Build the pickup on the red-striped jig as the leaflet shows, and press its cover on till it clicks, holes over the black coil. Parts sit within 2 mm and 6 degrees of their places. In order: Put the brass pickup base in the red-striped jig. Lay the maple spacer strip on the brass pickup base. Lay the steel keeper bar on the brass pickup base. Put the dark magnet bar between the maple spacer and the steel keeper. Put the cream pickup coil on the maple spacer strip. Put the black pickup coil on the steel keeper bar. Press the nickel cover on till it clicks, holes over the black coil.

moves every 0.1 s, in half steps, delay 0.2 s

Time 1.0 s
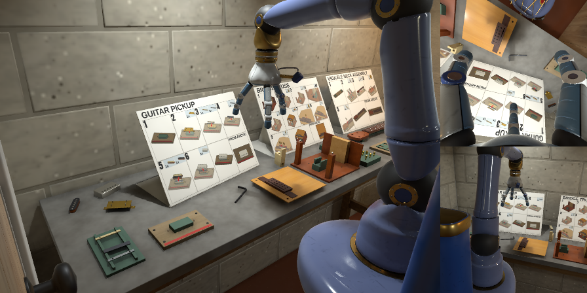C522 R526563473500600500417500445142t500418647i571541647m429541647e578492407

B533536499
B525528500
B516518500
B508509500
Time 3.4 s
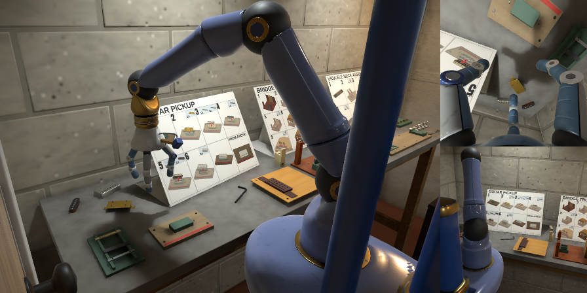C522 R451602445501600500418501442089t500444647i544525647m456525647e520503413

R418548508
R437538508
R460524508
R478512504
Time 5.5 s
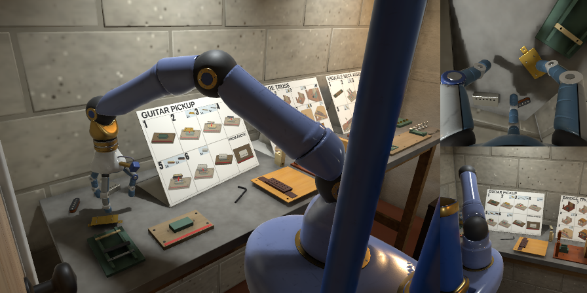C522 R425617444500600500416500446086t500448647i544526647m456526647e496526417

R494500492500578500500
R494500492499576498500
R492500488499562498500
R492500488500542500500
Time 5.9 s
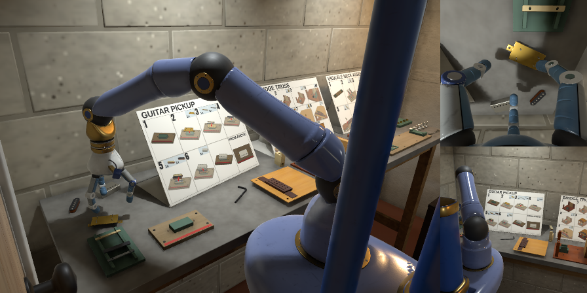C522 R424616443500600500400500495086t500448647i544526647m456526647e495526414

R491500486500522500500
R492502488
R495502494
hold
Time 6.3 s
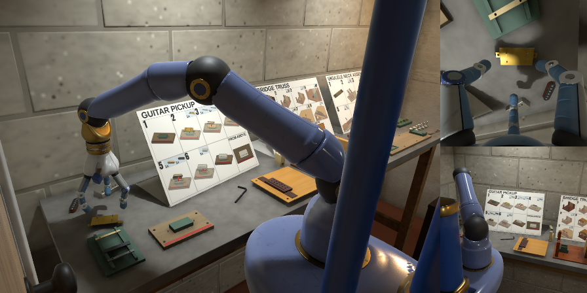C522 R422616440500600500404500529086t500448647i544526647m456526647e493528411

hold
hold
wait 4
R500506500
R498514501
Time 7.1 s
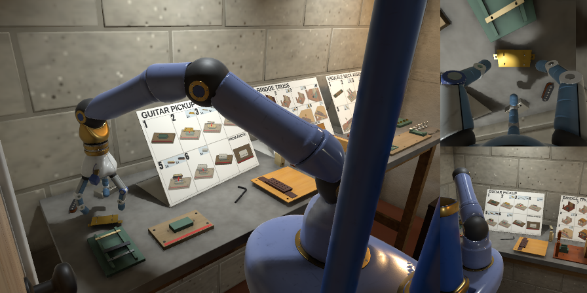C522 R421617439500600500404500529086t500448647i544526647m456526647e493529411

R498522501
R500526500501502502500
R502528499
R500526500500500500500
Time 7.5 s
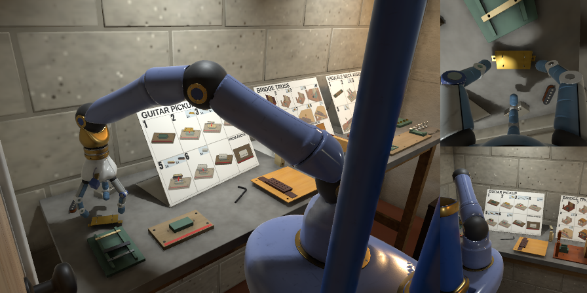C522 R421620439500600500404500529086t500448647i544526647m456526647e492530411

R500520500
R500514500
hold
hold
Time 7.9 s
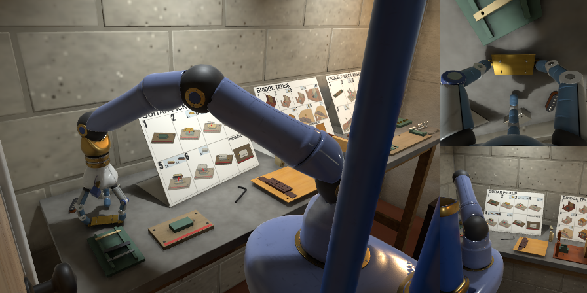C522 R421625439500600500404500529086t500448647i544526647m456526647e491532411

hold
Rt500505500i496497500m504497500
Rt500511500i491495500m509494500
Rt500502499i496498499m504498499
Rt500504499i494496499m506497499
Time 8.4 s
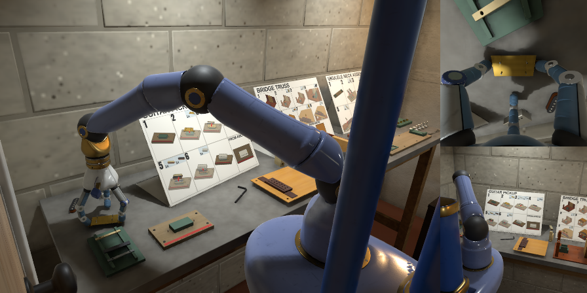C522 R421626439500600500404500529081t500451647i542524647m458524647e491532411

Ri495495499
Rt500507499i494494499m505497499
hold
hold
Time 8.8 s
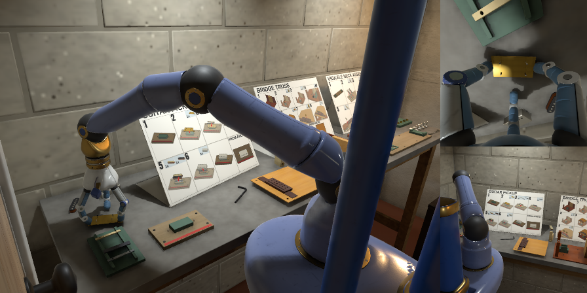C522 R421626439500600500404500529072t500453647i538524647m465521646e491532411

Ri495493499
R500494500
R500482500
R511468499500498500500
R527454496500494500500e524458486
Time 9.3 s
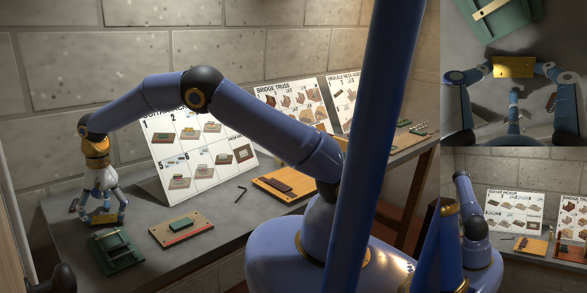C522 R421626439500600500404500529070t500454646i538524647m467519645e491532411

R558456492500486500500
R591470487497476499500
R617484484496468497500
R626494484496464495500
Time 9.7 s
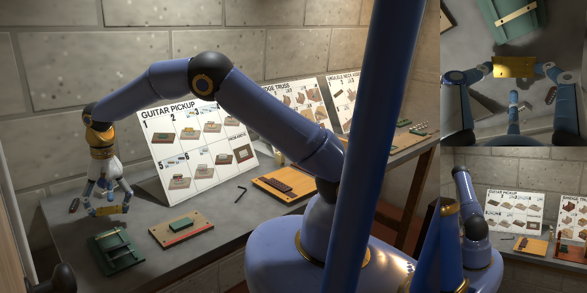C522 R427618438500600500403500524070t500454646i538524647m467519645e496523409

R625498483496464495500
R620500483496468495500
R607502487497474495500
R583508489498484496500i496492499
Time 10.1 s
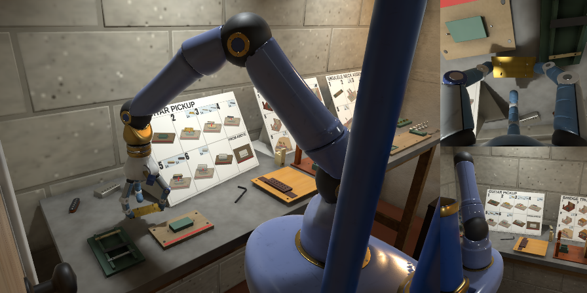C522 R452616435501600497400501500070t500454646i538524647m467519645e513507408

R552514493498492496500
R523516498
R507512501
hold
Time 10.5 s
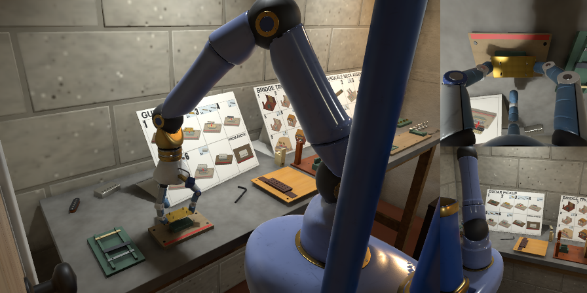C522 R470618432502600496401502486070t500454646i539523647m467519645e523500408

R500500500
hold
hold
hold
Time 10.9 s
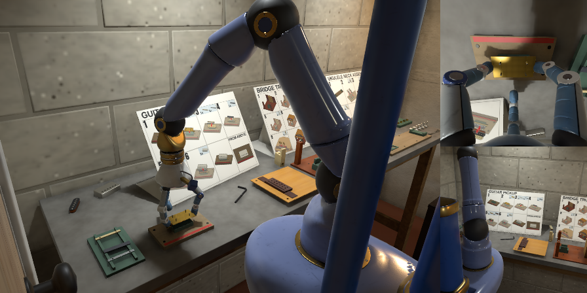C522 R471619432503600496401503486070t500454646i539523647m467519645e522501408

hold
R500500500
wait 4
R501502502
R501504502498500501500
R503506501
R502506499496502502500
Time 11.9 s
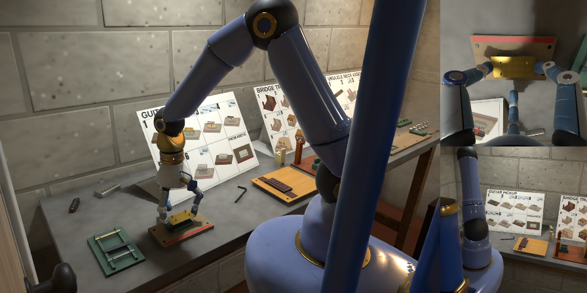C522 R471620432503600496401503486070t500454646i539523647m467519645e522501408

R500504500
R500506500
R500506500
R500504500
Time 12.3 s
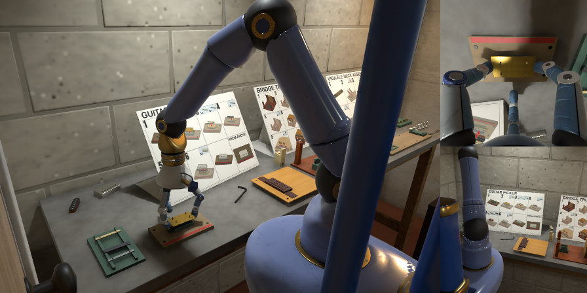C522 R471621432502600494401502487070t500454646i539523647m467519645e521501409

R500502500
R500502500
R500502500
R500502500
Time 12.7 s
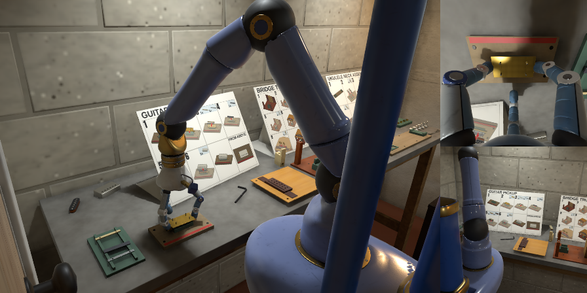C522 R471622432502600494401502487070t500454646i539523647m467519645e521502410

R500502500
R501504502
hold
R500500500
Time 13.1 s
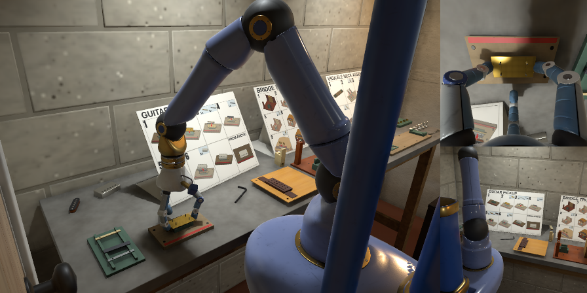C522 R471623432502600494401502487070t500454646i539523647m467519645e520502410

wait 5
Rt500504500i495494499
Rt500502500i498497500
Rt500499500i501500500
Ri501501500m499501500
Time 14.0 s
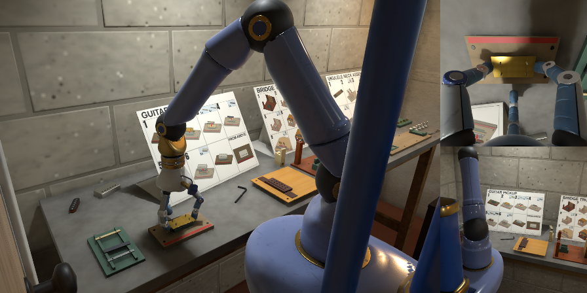C522 R471623432503600494401502487070t500454646i539523647m467519645e520502410

Rt500498500i501501500m498501500
Rt500498500i502501500m497502500
Rt500496500i504501500m496502500
Rt500495500i503501500m492505501
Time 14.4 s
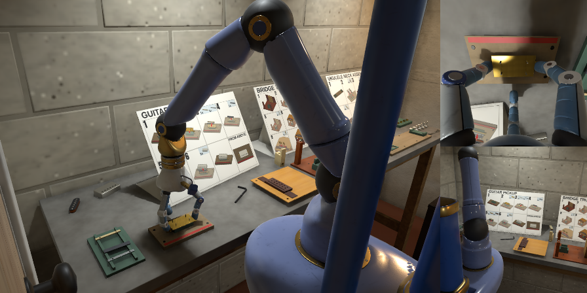C522 R471623432503600494401502487074t500452646i541525647m466520645e520502410

Rt500495500m492504501
Rt500498500
Rt500502500
hold
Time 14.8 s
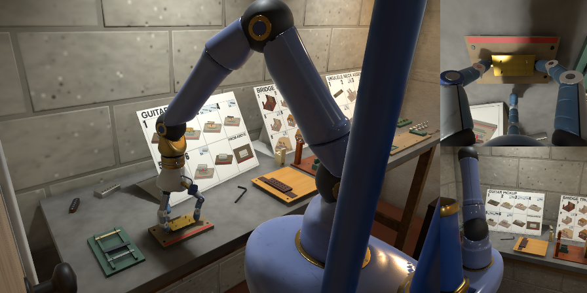C522 R471623432502600494401502487085t500447646i544525647m459524646e520502410

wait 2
R500490500
R500476500t500503500i498499500m501499500
R497456499t500504500i495497500m505497500
R488442497t500502500i498499500m501499500
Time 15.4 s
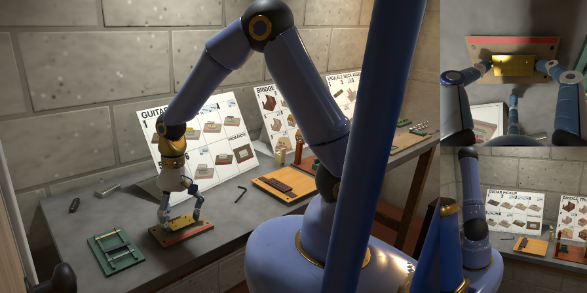C522 R471622432502600494401502487084t500449646i544525647m457525646e521502410

R459440489502500499500t500504500i495497500m505497500
R429448481503500501500t500500501i501500500m499501500
R404468475503500501500t500499500
R393488471504500503500i502501500
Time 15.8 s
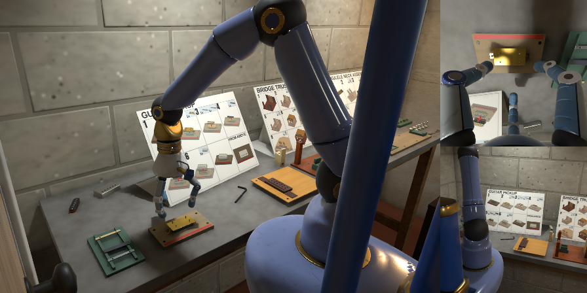C522 R467611431502600495401501487077t500453646i541523647m460523646e524499408

R388500469505502502500
R391504470
R399520473504500503500
R414536477503500505500
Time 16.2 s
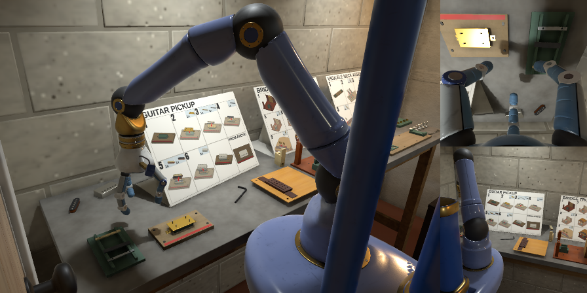C522 R445607426502600498401502488079t500452647i541523647m459524646e513506406

R444550485
R475552494502500504500
R493540499
R500524500
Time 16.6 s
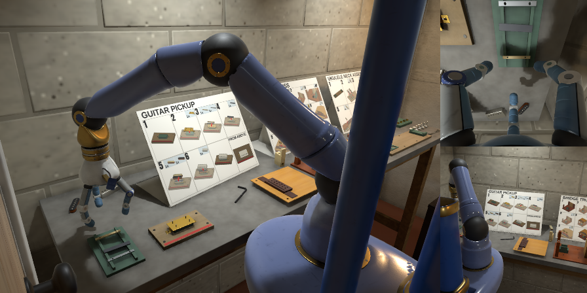C522 R427613421501600500401501488079t500452646i541524647m459524646e500518405

hold
R500502500
R500500500
hold
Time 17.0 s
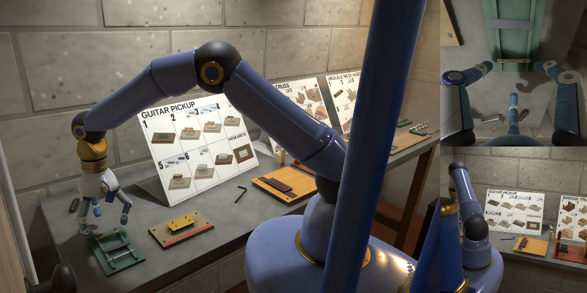C522 R427619421500600500401500488079t500452646i541524647m459524646e498520405

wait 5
R501506497
R503514496
R503520496
R502520499e492508493
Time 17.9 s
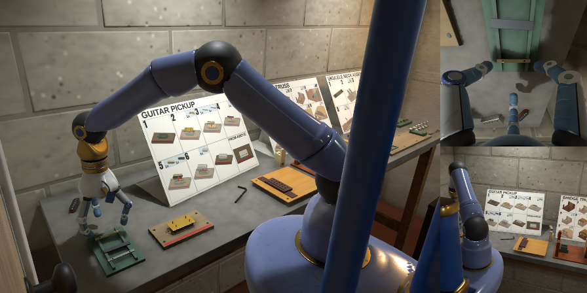C522 R427620421500600500401500488079t500452646i541524647m459524646e498520405

R502514499
R502510499
hold
hold
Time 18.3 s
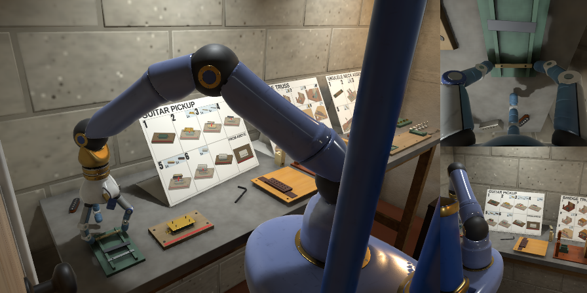C522 R427624420500600500401500488079t500452646i541524647m459524646e496522404

Rt500503500i497499500m502499500
Rt500508500i493496500m507496500
Rt500501500i498499500m502499500
Rt500504499i494497499m506497499
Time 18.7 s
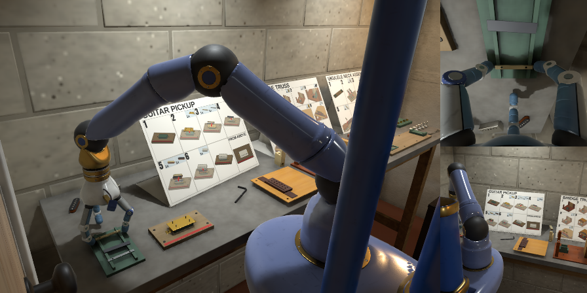C522 R427624421500600500401500488077t500453646i540523647m460523646e496522404

Ri495497499m504497499
Rt500505499m505497499
Rt500505500i496496499
Ri496495499m502499500
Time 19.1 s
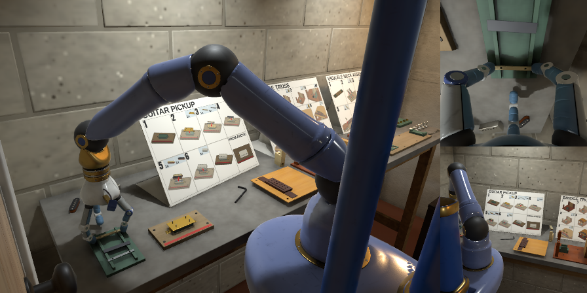C522 R427624421500600500401500488067t500456646i536522646m466520646e496522404

hold
R500498500
R500488500
R500476500
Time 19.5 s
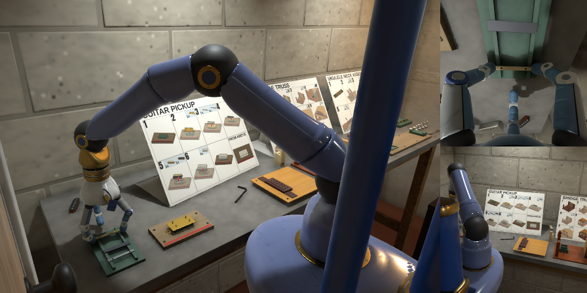C522 R427624421500600500401500488065t500457646i536522646m468518645e496522404

R511458504
R526444508
R560450520
R593466529499498498500
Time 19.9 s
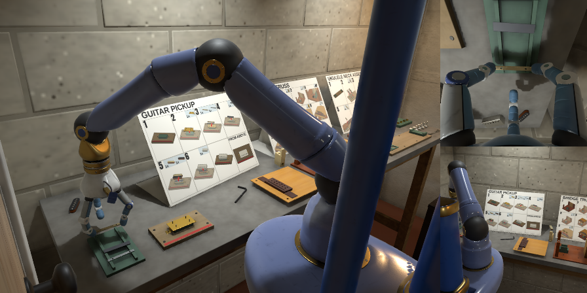C522 R429618421500600500401500488065t500457647i536522646m468518646e498519404

R612482535499496498500
R617494537
R615502536502498499500
R607508533
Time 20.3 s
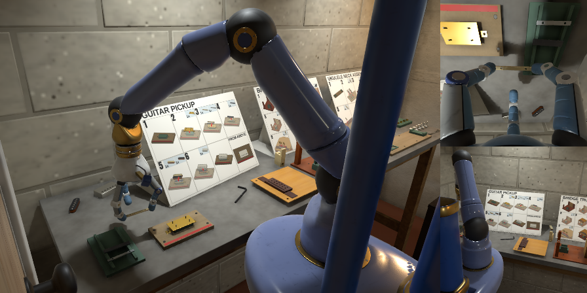C522 R448612427499600500401499486065t500457647i536522646m468518646e512507405

R580522524499498498500
R550534516i497494499
R524530508
R508520503
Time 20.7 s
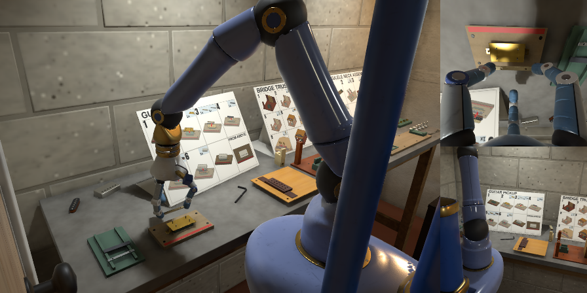C522 R468615433499600500401499485065t500457647i536522646m468518646e525499407

R502510499
hold
R500500500
hold
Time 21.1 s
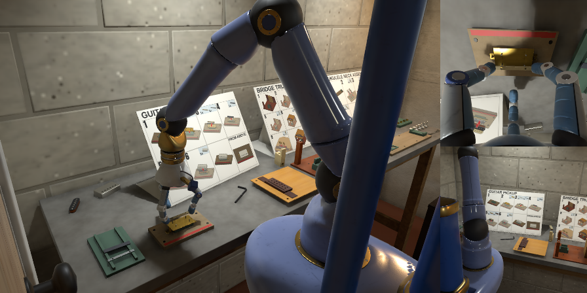C522 R470619433499600500401499485065t500457647i536522646m468518646e524500408

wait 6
R500502500
R500504500499500498500
R500504500
R500504500
hold
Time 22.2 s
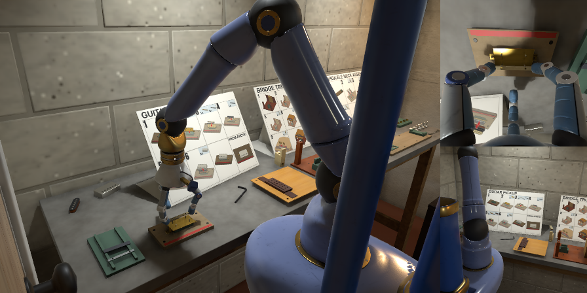C522 R470619433500600500401500485065t500457647i536522646m468518646e523500409

R500502500
R500502500
R500504500
hold
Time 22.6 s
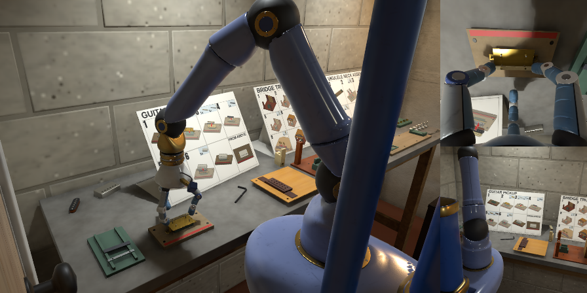C522 R470620433500600500401500485065t500457647i536522646m468518646e522500409

R501502502
R501502502
R500502500
R500502500
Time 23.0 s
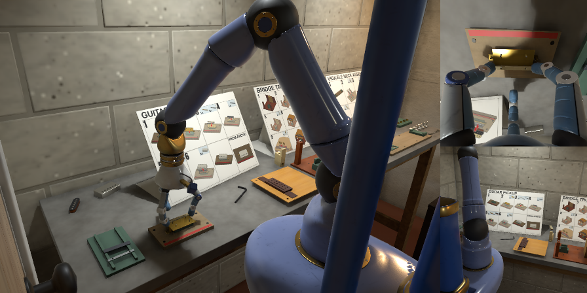C522 R470621434500600499401500485065t500457647i536522646m468518646e522501409

R500502500
R500502500
R500502500
hold
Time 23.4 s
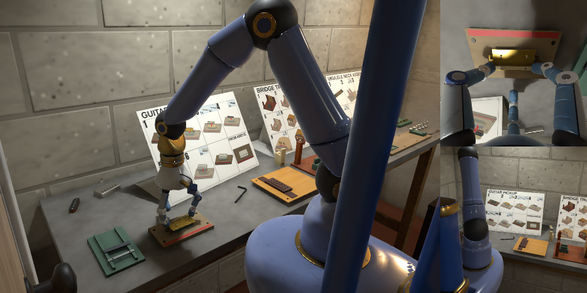C522 R470621434500600499401500485065t500457647i536522646m468518646e522501409

hold
R500500500
hold
hold
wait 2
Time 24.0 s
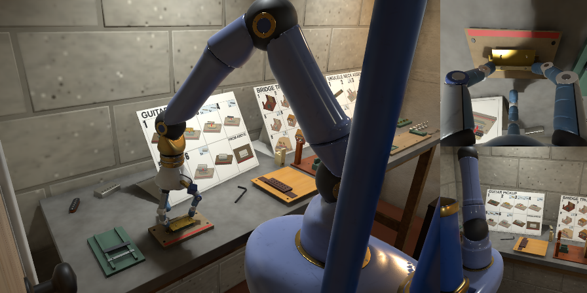C522 R470621434500600499401500485065t500457647i536522646m468518646e522501409

hold
Rt500502500i498497500
Rt500501500i499500500
Rt500499500i501500500m499501500
Rt500498500i502501500m498501500
Rt500497500i502501500m497502500
Rt500497500i503501500m497502500
Rt500496500m497502500
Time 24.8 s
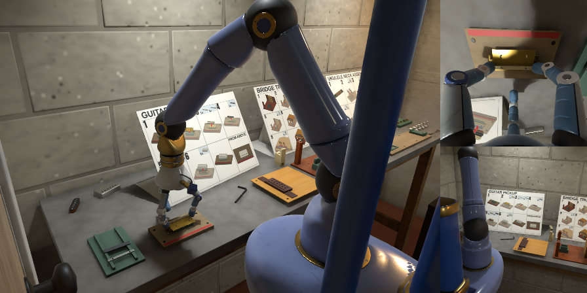C522 R470621434500600500401500485068t500456647i537523646m468519646e521501409

Rt500498500m497501500
Rt500501500m495503501
Rt500501500
hold
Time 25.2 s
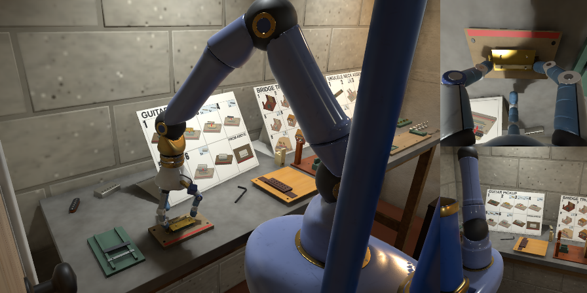C522 R470621434500600499401500485075t500452647i540524646m464521646e521501409

Rm498501500
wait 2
R500488500
R499476498t500499500i501500500m499500500
R494458492
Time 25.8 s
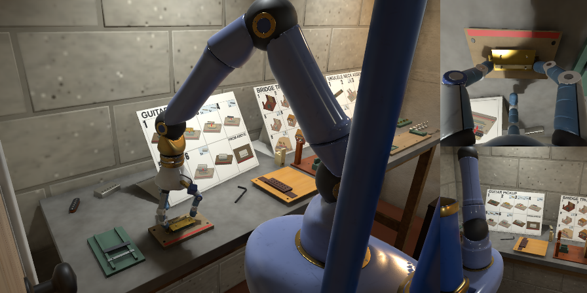C522 R470621434500600500401500485078t500453647i540524646m460523646e522501409

R482446480500502500500
R456454454
R433470430500502500500
R419486414
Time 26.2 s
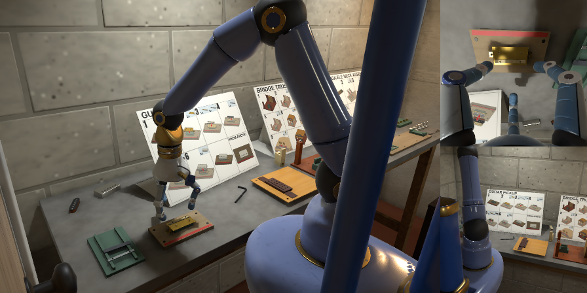C522 R468613432500600500401500486079t500452647i541524646m459523646e525498407

R418496411500502500500
R421510414
R428522424498502501500
R450536446
